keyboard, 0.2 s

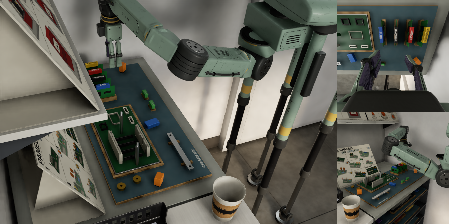R -144 758 1185, 1 100 0, -40 1 91, 62. Base. Camera 932, 5 64 76, 100 -8 0

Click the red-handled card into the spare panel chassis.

> a37 f22 w19 x31
